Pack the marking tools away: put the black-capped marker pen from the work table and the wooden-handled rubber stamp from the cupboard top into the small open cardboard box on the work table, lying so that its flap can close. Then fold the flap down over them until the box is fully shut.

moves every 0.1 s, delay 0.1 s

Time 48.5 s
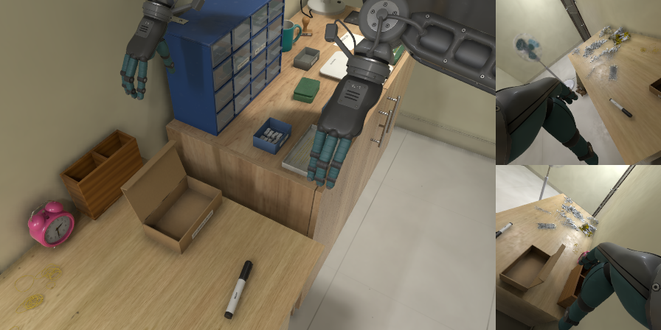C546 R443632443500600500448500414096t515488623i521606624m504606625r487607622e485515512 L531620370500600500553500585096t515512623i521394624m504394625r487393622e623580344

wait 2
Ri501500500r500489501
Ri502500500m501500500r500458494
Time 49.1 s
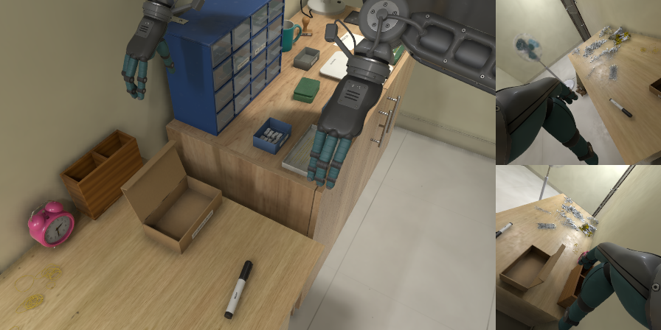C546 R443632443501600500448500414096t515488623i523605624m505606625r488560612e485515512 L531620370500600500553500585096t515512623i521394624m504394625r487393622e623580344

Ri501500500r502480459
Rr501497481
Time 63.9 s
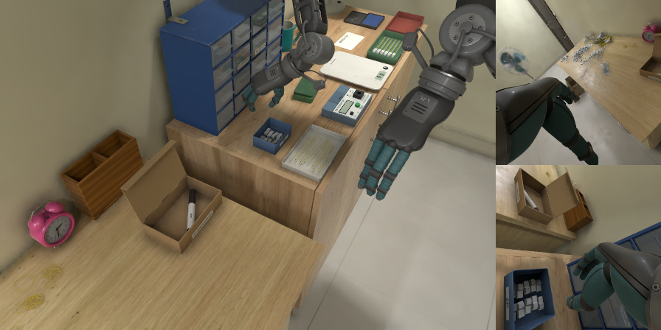C546 R508671474488595530402494479040t515520624i524574625m507574625r490540566e530559523 L552620365500600500573500568096t515512623i521394624m504394625r487393622e636580316

B496512420
B495512421
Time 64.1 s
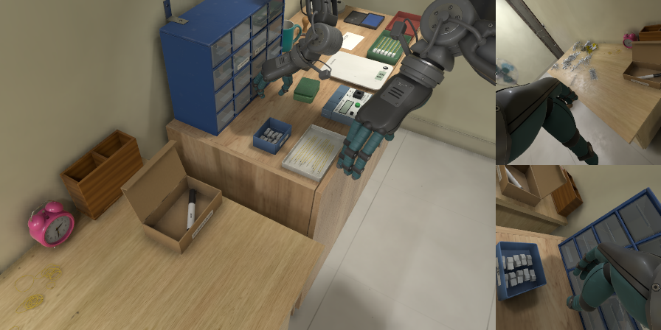C546 R518671492492595532400494494040t515520624i524574625m507574625r490540566e551559540 L546620378500600500583500556096t515512623i521394624m504394625r487393622e619580317

B495511423
B495510427
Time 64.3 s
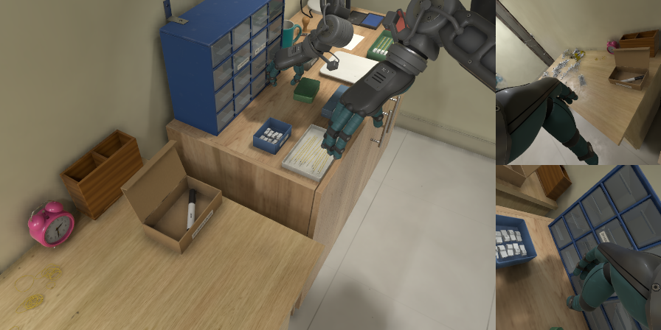C546 R526671502495595532400494503040t515520624i524574625m507574625r490540566e558559545 L543620386500600500587500549096t515512623i521394624m504394625r487393622e613580318

B495508433
B495507441
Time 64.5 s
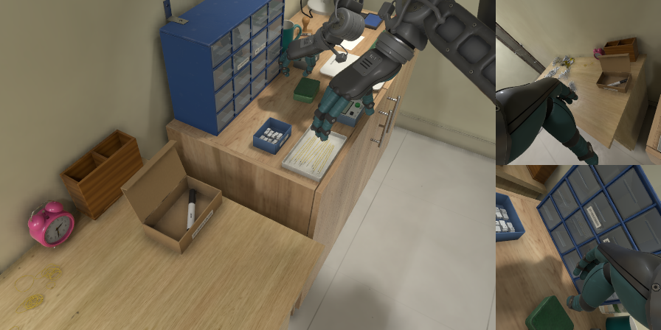C546 R536671513499595533401494514040t515520624i524574625m507574625r490540566e573559553 L541620397500600500592500539096t515512623i521394624m504394625r487393622e603580321

B496506450
B497505460
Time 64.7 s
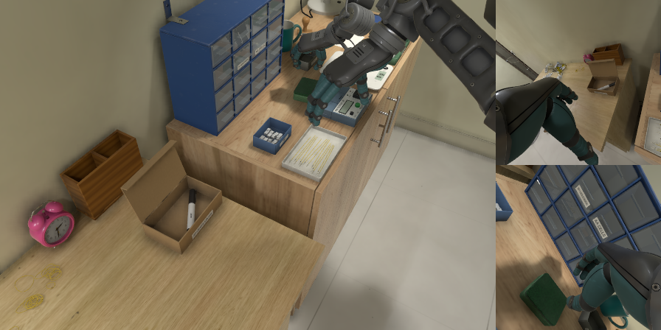C546 R545671522501595533403494522040t515520624i524574625m507574625r490540566e587559558 L540620405500600500595500531096t515512623i521394624m504394625r487393622e595580325

B497503471
B498501482
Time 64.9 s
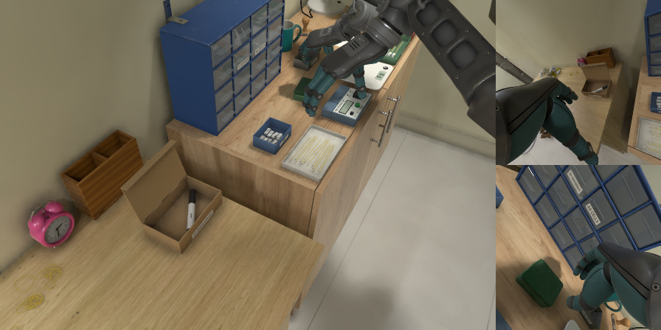C546 R552671528503595532404494528040t515520624i524574625m507574625r490540566e599559562 L540620411500600500597500525096t515512623i521394624m504394625r487393622e588580329

hold
hold
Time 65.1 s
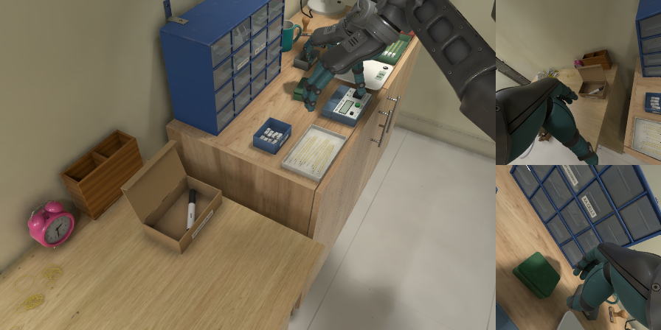C546 R554671529504594533405494529040t515520624i524574625m507574625r490540566e600559563 L540620413500600500597500524096t515512623i521394624m504394625r487393622e587580330

hold
hold
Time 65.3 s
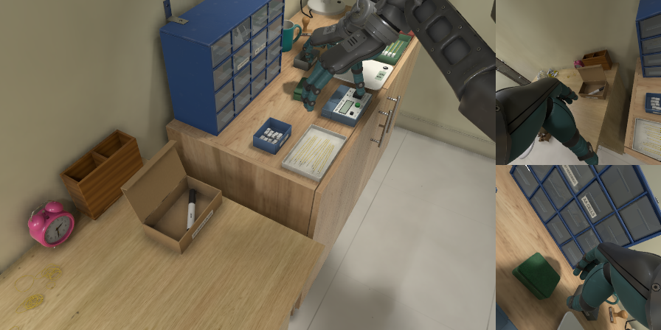C546 R553671529504595532405494529040t515520624i524574625m507574625r490540566e601559563 L539620413500600500597500524096t515512623i521394624m504394625r487393622e587580330

hold
hold
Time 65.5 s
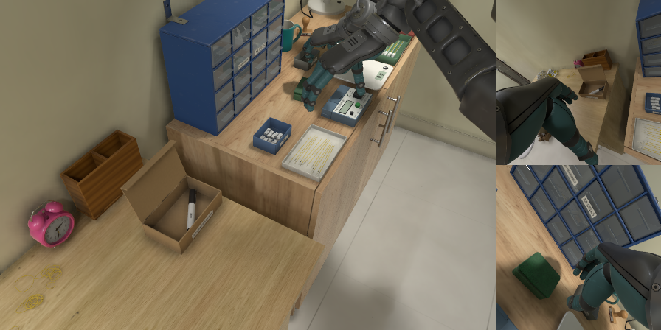C546 R553671529504594533405494529040t515520624i524574625m507574625r490540566e600559563 L540620413500600500597500524096t515512623i521394624m504394625r487393622e587580330

R501500522502498499500
R502499544505496498500
